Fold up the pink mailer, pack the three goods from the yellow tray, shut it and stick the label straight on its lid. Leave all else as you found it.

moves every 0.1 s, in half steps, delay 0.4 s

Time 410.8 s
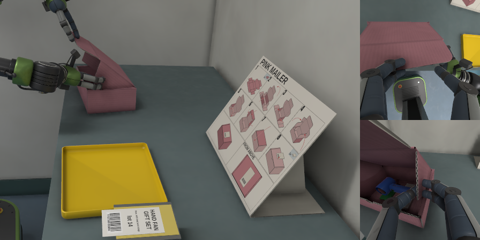C525 R442620564572532562565501424000t500495645i512511646m488510643e335571497 L416589580546588489513482403059t500539645i512463646m488463646e309572603

Rt500512494i500484494m500497499 L498554501507502462500m500496501
R496496502t500504498i500494498m500499500 L501540502504502473500i500497502m500496500
R494496501t500499500i500501500m500501501 Li500497503
Rt500498500i500502500m500503501
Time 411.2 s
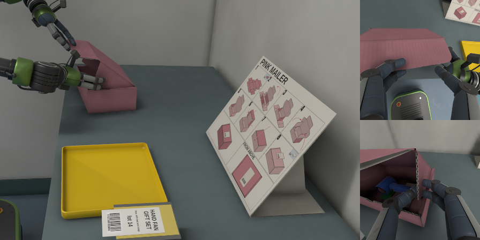C525 R442620564572532562565501424000t500495645i512512646m488510642e335571497 L414597580567574495510485402058t500539645i512463645m488464646e291571603

R493494499t500497500i500503500m500504501 Li500496503
R478490489t500496499i500503499m500504500
R464482476498500501500t500483500i500511499m500514502 Li500496501
R460482460496502505500t500476501i500519500m500523503
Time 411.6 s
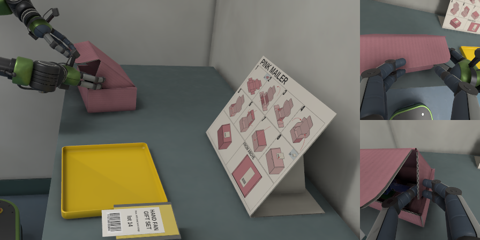C525 R441619564571532562566500425003t500493645i512514647m488512643e335571497 L413602580577563497507487401059t500539645i512464647m488462647e283569604

R471482443491504509500t500473501i500521501m500527503 Li500495500
R499490423484510518500i500514500m500518501
R528494414479514525500m500507500
R558484427476516531500m500499500 Lm500499499
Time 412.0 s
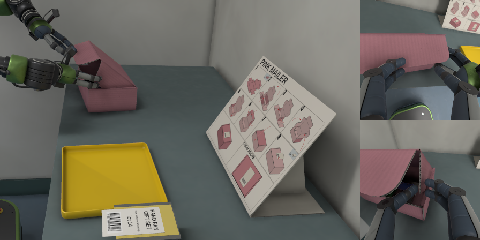C525 R437617561571533562566500425020t500484645i512521646m488520645e331571496 L414603580577564497507486401059t500539645i512463648m488461647e283569604

R580472454473518535500 Lm500500499
R598462492473518535500 Li500495500
R610462522477518533500
R616466546480518531500 Li500495500m500500501
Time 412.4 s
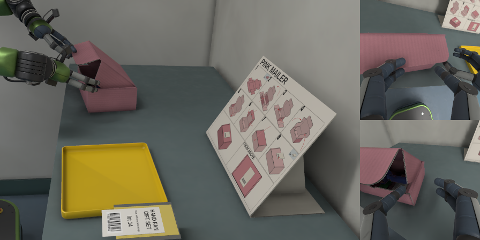C525 R439615547569549553560500420060t500461646i512538647m488540647e327570498 L413603580577564496507486401060t500539645i512463647m488461647e284569604

R615472561482518530500
R601482582484516529500 Lm500501501
R583492598486516528500 Li500495500
R556502615487514526500
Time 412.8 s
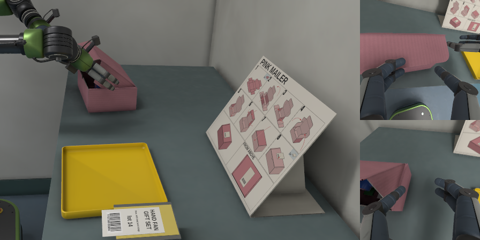C525 R455610547563567539553500415060t500461646i512538646m488538647e340572499 L414603580577564497507486401060t500539645i512462647m488461646e284569604

R536510626490514524500
R523514631489512522500
R514518631489508522500 Lm500501500
R502524629487500518500
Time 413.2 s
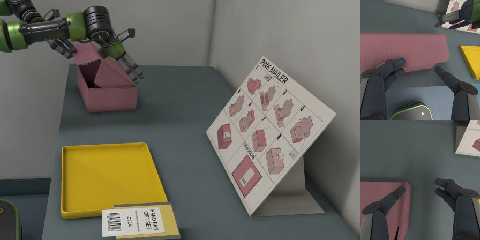C525 R472608560553581526544500410060t500461646i512538646m488538647e365570505 L414603580577564497507486401060t500539645i512462647m488461646e283569604

R489530627486492517500
R477538622484484513500
R472546608483480511500
R471558573489484508500
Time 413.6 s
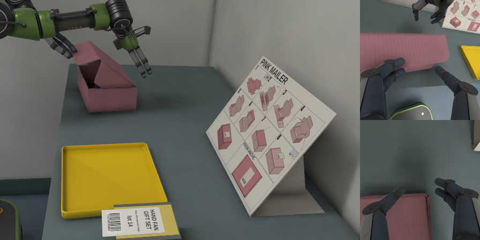C525 R476612583543589517538499408060t500461646i512538646m488538647e381563517 L414603580577564497507486401060t500539645i512461646m488462647e283569604

R478564535
R486550508
Lm500501501
R496506497 Li500496501
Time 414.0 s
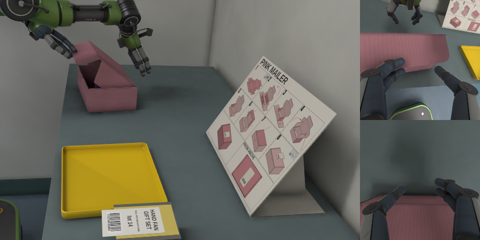C525 R472620605533594511547493412060t500461646i512538646m488538647e393551534 L414603580577564496507486401060t500539645i512462646m488462646e283569604

hold
Lm500501500
L502504499
R491500496 L505518502501500493500
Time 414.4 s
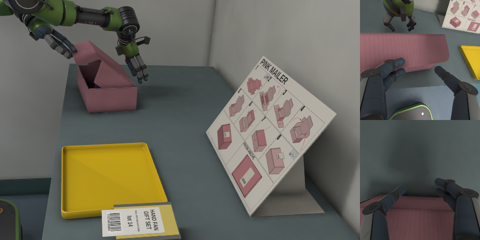C525 R471627606532594511548493413060t500461646i512538646m488538647e394549535 L414603580577564496507486401060t500539645i512461646m488462647e283569604

R482500492 L511532503499498489500t500499500i500499500m500501500
R473502487 L515534508488490491500
R473500487 L520526507477482495500i500500501
R479500491 L524514507466478500500i500500501
L524506507462476502500i500500501m500501500
